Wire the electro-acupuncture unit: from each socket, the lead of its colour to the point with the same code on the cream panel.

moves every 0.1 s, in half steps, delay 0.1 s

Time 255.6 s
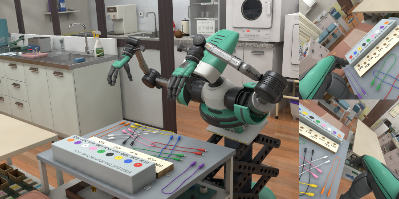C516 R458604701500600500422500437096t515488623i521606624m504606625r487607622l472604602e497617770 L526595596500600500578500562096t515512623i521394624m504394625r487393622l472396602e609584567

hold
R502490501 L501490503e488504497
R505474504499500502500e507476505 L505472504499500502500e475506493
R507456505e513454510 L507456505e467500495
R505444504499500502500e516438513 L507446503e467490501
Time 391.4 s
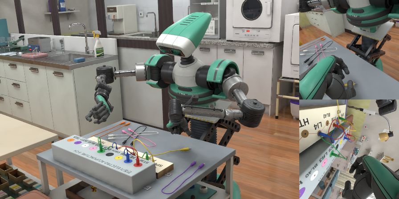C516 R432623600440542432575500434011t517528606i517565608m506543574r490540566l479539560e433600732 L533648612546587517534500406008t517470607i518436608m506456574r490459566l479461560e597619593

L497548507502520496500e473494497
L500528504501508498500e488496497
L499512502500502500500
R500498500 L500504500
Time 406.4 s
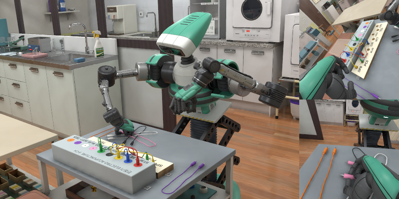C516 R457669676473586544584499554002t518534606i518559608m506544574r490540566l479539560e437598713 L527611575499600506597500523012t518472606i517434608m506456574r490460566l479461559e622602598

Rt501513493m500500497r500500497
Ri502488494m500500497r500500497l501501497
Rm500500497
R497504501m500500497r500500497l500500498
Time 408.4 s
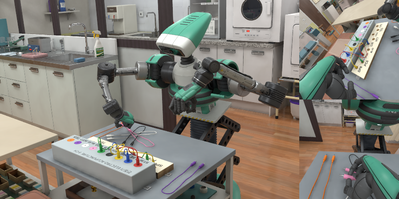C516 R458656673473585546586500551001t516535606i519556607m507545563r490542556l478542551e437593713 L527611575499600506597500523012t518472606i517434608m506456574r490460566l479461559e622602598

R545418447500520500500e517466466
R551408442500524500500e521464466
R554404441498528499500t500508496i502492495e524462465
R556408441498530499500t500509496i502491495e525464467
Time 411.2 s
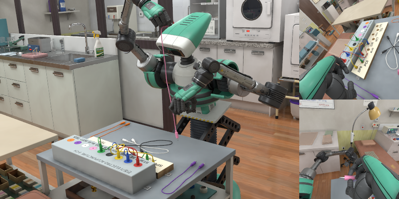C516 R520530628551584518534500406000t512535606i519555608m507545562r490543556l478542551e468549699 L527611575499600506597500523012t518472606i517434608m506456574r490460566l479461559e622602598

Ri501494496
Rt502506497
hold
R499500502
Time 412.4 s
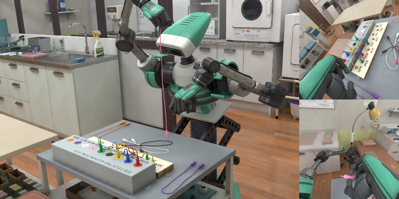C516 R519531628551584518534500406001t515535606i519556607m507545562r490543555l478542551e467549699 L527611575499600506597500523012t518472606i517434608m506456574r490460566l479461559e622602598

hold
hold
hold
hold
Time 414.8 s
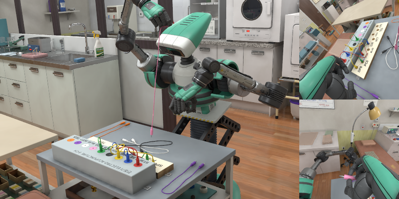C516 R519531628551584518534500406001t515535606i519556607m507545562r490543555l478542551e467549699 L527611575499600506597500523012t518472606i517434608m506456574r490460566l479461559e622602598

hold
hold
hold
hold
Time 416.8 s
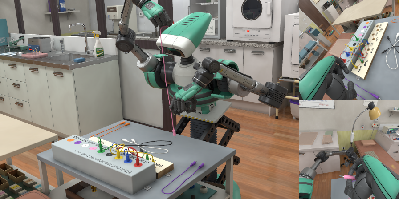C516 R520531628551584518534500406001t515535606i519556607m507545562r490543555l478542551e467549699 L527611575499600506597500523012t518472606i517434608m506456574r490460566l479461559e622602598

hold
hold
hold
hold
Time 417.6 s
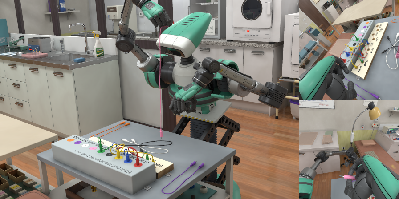C516 R519531628551584518534500406001t515535606i519556607m507545562r490543555l478542551e467549699 L527611575499600506597500523012t518472606i517434608m506456574r490460566l479461559e622602598

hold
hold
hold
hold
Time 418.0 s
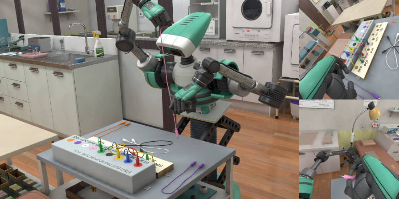C516 R520531628551584518534500406001t515535606i519556607m507545562r490543555l478542551e467549699 L527611575499600506597500523012t518472606i517434608m506456574r490460566l479461559e622602598

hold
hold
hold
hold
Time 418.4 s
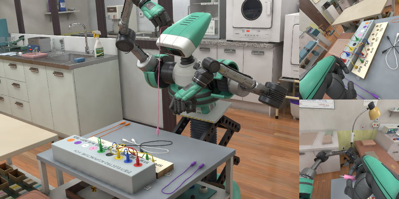C516 R519531628551584518534500406001t515535606i519556607m507545562r490543555l478542551e467549699 L527611575499600506597500523012t518472606i517434608m506456574r490460566l479461559e622602598

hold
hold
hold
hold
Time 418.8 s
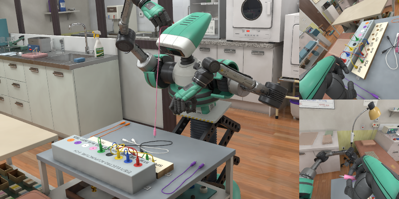C516 R519531628551584518534500406001t515535606i519556607m507545562r490543555l478542551e467549699 L527611575499600506597500523012t518472606i517434608m506456574r490460566l479461559e622602598

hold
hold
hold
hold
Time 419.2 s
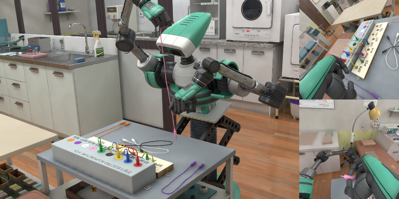C516 R520531628551584518534500406001t515535606i519556607m507545562r490543555l478542551e467549699 L527611575499600506597500523012t518472606i517434608m506456574r490460566l479461559e622602598

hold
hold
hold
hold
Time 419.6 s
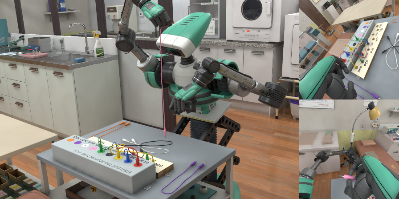C516 R520531628551584518534500406001t515535606i519556607m507545562r490543555l478542551e467549699 L527611575499600506597500523012t518472606i517434608m506456574r490460566l479461559e622602598

R496500509
R491498520
R482498536
R476498551e460516526
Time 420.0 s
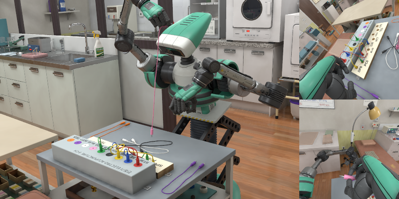C516 R518531631551584518534500406001t515535606i519556607m507545562r490543555l478542551e466549701 L527611575499600506597500523012t518472606i517434608m506456574r490460566l479461559e622602598

R468496563e455520533
R465496570499502502500
R466498574t501508496i502492495r499500500
R466498574t501509496i502491495
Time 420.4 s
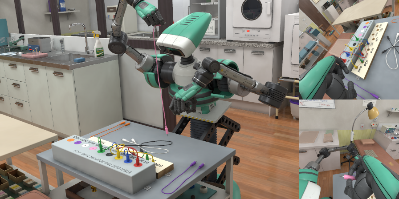C516 R512530644550585517532500405001t515535606i519556607m507545562r490543555l478542551e457553709 L527611575499600506597500523012t518472606i517434608m506456574r490460566l479461559e622602598

R464498574t501511495i502489494
R464496574t502512494i502489493e471514551
R466496574t502513493i502488492e475514552
R466498573500500500500t503514493i503486491e478516551
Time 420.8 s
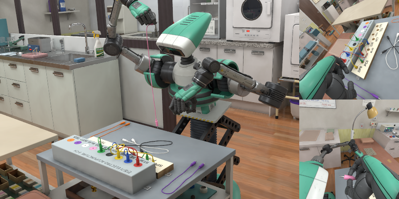C516 R504530660551585517532500405000t514535606i519555608m507545562r489543555l478542551e449556719 L527611575499600506597500523012t518472606i517434608m506456574r490460566l479461559e622602598

R467504571e479520550
R468510564
R468526554
R469544541500498504500
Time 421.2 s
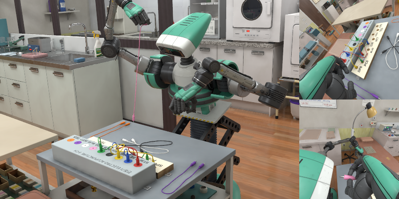C516 R497532675551585516532499405000t514535606i519555608m507545562r489543555l478542551e444561730 L527611575499600506597500523012t518472606i517434608m506456574r490460566l479461559e622603598

R468564523499498508500t502512494i502488492
R467578505494498513500t502513493i503487491e478546541
R464588489491496520500i502487491e482544536
R458592477490494528500e486540527
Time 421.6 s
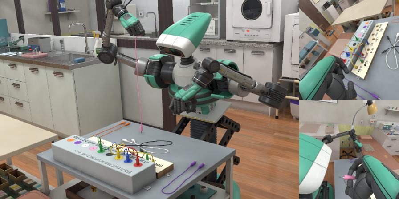C516 R489547679544589514533499406000t513535606i519555608m507545562r489543555l478542551e438571739 L527611575499600506597500523012t518472606i517434608m506456574r490460566l479461559e622603598

R450592470488492534500t502511495i502488492e489538521
R442588464484492537500t502512494i502488491e492530518
R437588460482492542500t503513494e492534523
R433588458481490544500i501488492e494532524
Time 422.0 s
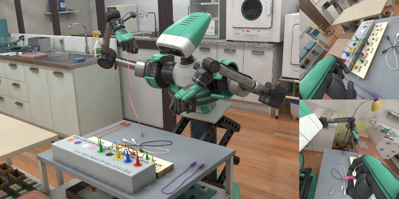C516 R475569670516599505540498408000t511536606i520554607m507545562r489543555l478542551e436580746 L527611575499600506597500523012t518472606i517434608m506456574r490460566l479461559e622602598

R431588457481490544500i502488491
R431586457478490545500
R431588457478492545500i503487490
R430588456476492544500
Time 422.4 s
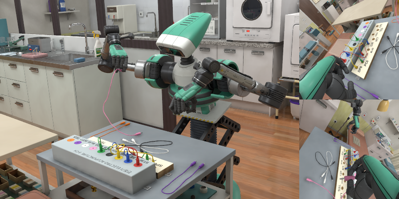C516 R461587661487599492546499411000t511535606i519555607m507545562r489543555l478542551e435586750 L527611575499600506597500523012t518472606i517434608m506456574r490460566l479461559e622603598

R430588456475490543500
R429588454475490543500
R427588451474492541500e509528539
R427588451474492539500
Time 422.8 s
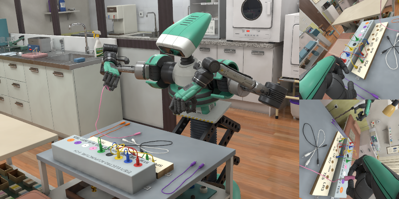C516 R444605651459587474553499415000t511536606i519555607m507545562r489543555l478542551e436594757 L527611575499600506597500523012t518472606i517434608m506456574r490460566l479461559e622603598

R429590452472492540500
R431594453472490540500
R435598454470490539500
R438600458471492537500
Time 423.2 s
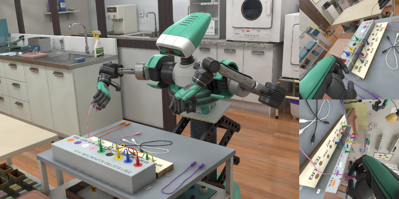C516 R429624640439565455559499419000t511536606i519555607m507545562r489543555l478542551e437601762 L527611575499600506597500523012t518472606i517434608m506456574r490460566l479461559e622603598

R449596462475494533500
R462588468481494524500
R475572476487494514500
R485552485492496508500
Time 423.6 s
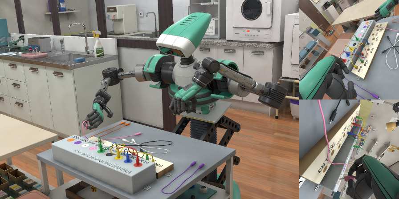C516 R419643632430543443563499422000t511536606i519555607m507545562r489543555l478542551e437609761 L527611575499600506597500523012t518472606i517434608m506456574r490460566l479461559e622603598

R492528492t504510496i502489492
R497514497t505506497i501493495
Rt506505498i501494496
R500500500t505505498
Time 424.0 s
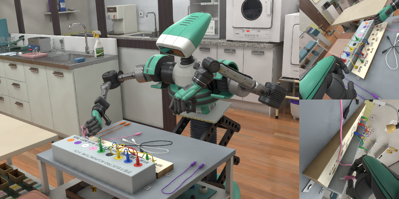C516 R417649630430540441564499423000t512535606i519555607m507545562r489543555l478542551e438614759 L527611575499600506597500523012t518472606i517434608m506456574r490460566l479461559e622603598

hold
hold
hold
hold
R501504498493500495500
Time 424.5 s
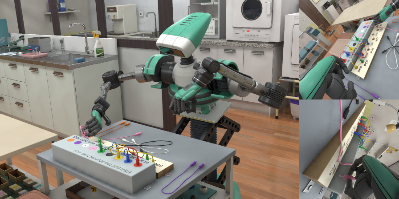C516 R417649630430540441564499423001t514535606i519555608m507545562r489543555l478542551e438614759 L527611575499600506597500523012t518472606i517434608m506456574r490460566l479461559e622603598

R503508497488500488500
R503512497487500486500
R501510498488500488500
R500506500492500492500
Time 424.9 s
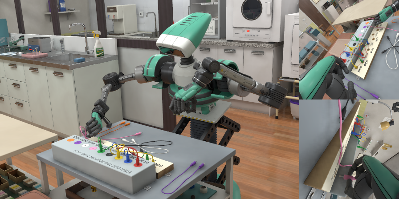C516 R418651629433541438563487423001t514535606i519555608m507545562r489543555l478542551e439617760 L527611575499600506597500523012t518472606i517434608m506456574r490460566l479461559e622603598

R502502501
hold
hold
R500502500
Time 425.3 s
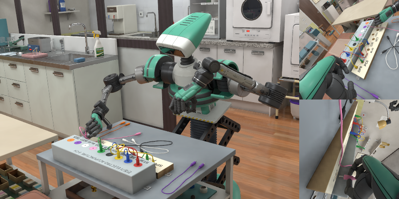C516 R418652629434541437563484424001t514535606i519555608m507545562r489543555l478542551e439619760 L527611575499600506597500523012t518472606i517434608m506456574r490460566l479461559e622603598

R500504500501500503500
R500506500
R502508501
R500510500
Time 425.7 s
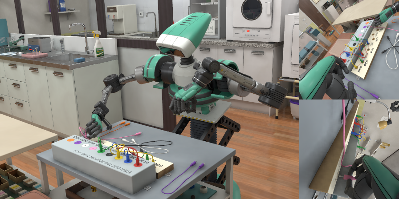C516 R418653629434541437563485424001t514535606i519555608m507545562r489543555l478542551e439620760 L527611575499600506597500523012t518472606i517434608m506456574r490460566l479461559e622603598

R499508502
R499506502
R498504504
hold
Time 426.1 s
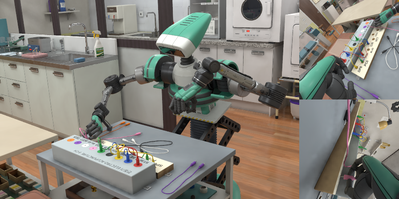C516 R418654629434541437563485424001t514535606i519555607m507545562r489543555l478542551e440621760 L527611575499600506597500523012t518472606i517434608m506456574r490460566l479461559e622603598

hold
hold
R497506501t502510495i502490494m500500501r500500501
R497512501t502516491i502486490
R497518501t503518490i501484489
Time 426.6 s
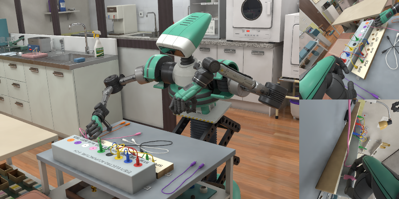C516 R418655630434541437563485424000t515535606i521555608m507545563r489543556l478542551e440621760 L527611575499600506597500523012t518472606i517434608m506456574r490460566l479461559e622603598

R496520505t506520488i498483488
R496522505t509521487i502480486m500500499
R497524503r500500499
R497524503
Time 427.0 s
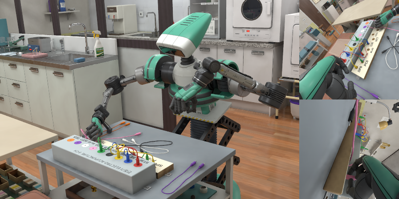C516 R417657630434540437563485424000t511537605i519556608m507545563r490543556l478542551e441623760 L527611575499600506597500523012t518472606i517434608m506456574r490460566l479461559e622603598

R497518501i505479485
hold
R497512501
R498504499
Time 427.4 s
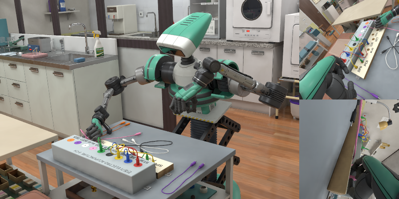C516 R417658630434540437563485424000t512537605i519556608m507545562r490543556l478542551e441624760 L527611575499600506597500523012t518472606i517434608m506456574r490460566l479461559e622603598

R498498499
R500496500
hold
R500498500500500500500t507520488i504481487
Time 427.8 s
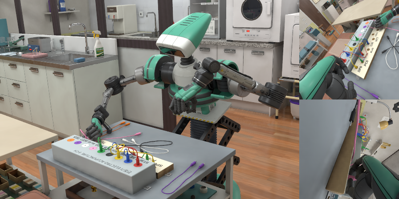C516 R417658630434541437563485424000t513537605i519556608m507545562r490543556l478542551e440623760 L527611575499600506597500523012t518472606i517434608m506456574r490460566l479461559e622603598

Rt506516491i503485490m500501499r500501499l500500499
Rt505511494i502488493l500501499
Rt505510495i502490494
hold
Rt502505497i499494496 L494502508502504501500i500501500
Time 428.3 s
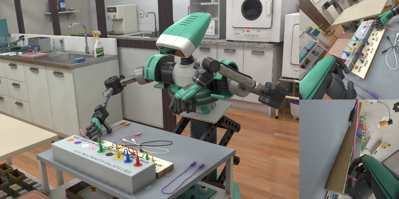C516 R417657630434541437563485424000t514536606i522556608m507546562r490544555l478543550e440623760 L527611575499600506597500523012t518472606i517434608m506456574r490460566l479461559e622603598

Rt498500500i497498499l500499500 L486502522504510502500t500495498i501506497m500500499r500500498l500500499
Rt499499500i498500500 L473504547508518501500t499499500i500502500m500500501r500500499l500500501e483502493
R500500500t499499500i499502500 L457508573513528501500t500495498i501505498m500500499l500500499e471506487
R503496503t500498500i499502500 L447512592514534502500t501489496i502510496m500500497r500499498l500500498e457512484
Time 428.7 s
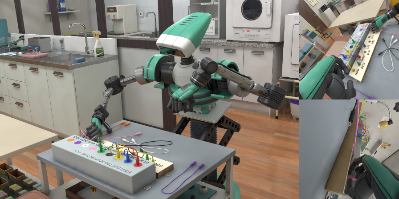C516 R417657630434541437563485424001t513535606i521557609m507546561r490544555l477542550e440623760 L524611581499600509599500516007t518469605i518438606m506456574r490460565l479461559e620603597

R508490508t500497500i499503499m500500501r500500501l501500501 L442518603515534500500t500501501i500499501m500500501r500500501l500500501e447518481
R512472512t502492502i499509499m500499505r500498504 L441520605513532499500m500500502l500500501e441520481
R515448515t503495500i498507499m500498507r500496505l501498505 L441524605513532499500e435522483
R517420516t503497500m500499506r500499504l501498506 L441528605513532499500e429522487
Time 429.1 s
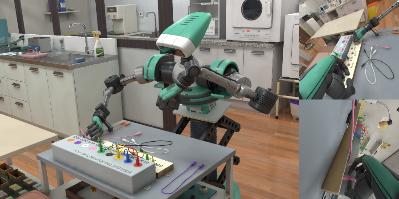C516 R419655631434541437563485424007t513531606i520561608m507546563r490543556l478542551e441621762 L512615602502598519600500491004t518467605i518439607m507457574r490460566l479461559e609606593

R514394517504500502500m500500506r500499506l500499504 L441530605513530499500
R503388514508500506500t501500500m500500505l500500502 L442534603512528497500
R487396510514502508500t501500500m500499505r500499505l500500502 L442538603512528497500
R475422502514502508500r500500502 L443542602512530497500
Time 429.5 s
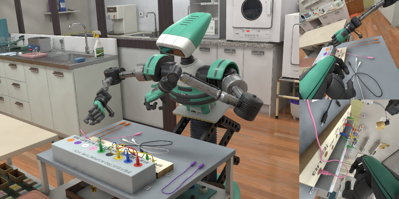C516 R421634635432541439563489423012t516528606i518566607m507544571r490541563l478540556e439608766 L500621625510596527595500468008t517470606i518437608m507456575r490460566l478461559e592612591

R470456498512500507500r500500502 L444548600512530497500
R477482497509500504500l501500501 L444554598513532495500e410528522
R487494499506500502500l501500501 L446560594512534492500
L449570587512536492500
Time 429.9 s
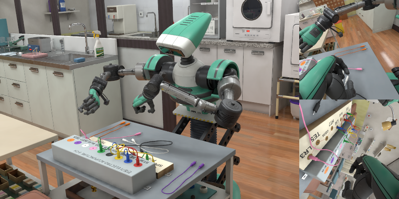C516 R415624635430543443562499422012t517528606i518566607m507543574r490540566l478540558e438604764 L488632647520592533585500447008t517470606i518437608m507456575r490460566l478461559e572618594

Rl500499501 L455582579513538490500
L464588563513536490500
L474588545510534491500
L486574527507524494500
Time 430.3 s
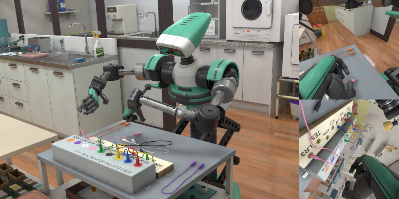C516 R415623635429543444563500422012t517528606i518566607m507543574r490540566l478539559e438604764 L479648664537587533567500426008t517470606i518437608m507456575r490460566l478461559e554627605

L494548513503512497500
L498522504500504500500
L502508501
hold
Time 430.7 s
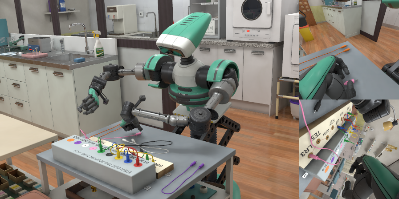C516 R415623635429543444563500422012t517528606i518566607m507543574r490540566l478539559e438604764 L477659668544584531557501418008t517470606i518437608m507456575r490460566l478461559e548631611

L500500500500500500500
hold
L500498500
hold
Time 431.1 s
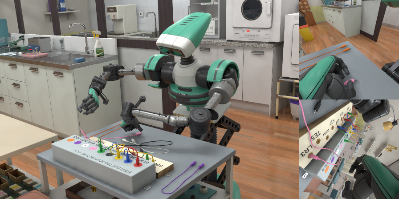C516 R415623635429543444563500422012t517528606i518566607m507543574r490540566l478539559e438604764 L477660668544585531557501418008t517470606i518437608m507456575r490460566l478461559e548631611

hold
L500498500
hold
L500498500
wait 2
L500508500500498500500
L501518498500496500500e506502496
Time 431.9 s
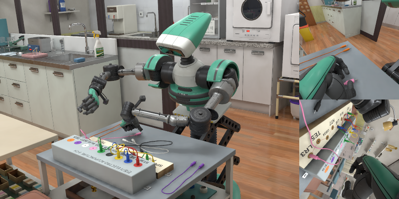C516 R415623635429543444563500422012t517528606i518566607m507543574r490540566l478539559e438604764 L477659668543585531557501418008t517470606i518437608m507456575r490460566l478461559e548631611

L499528497500496500500
L499530497499496502500
L500528500
L500522500
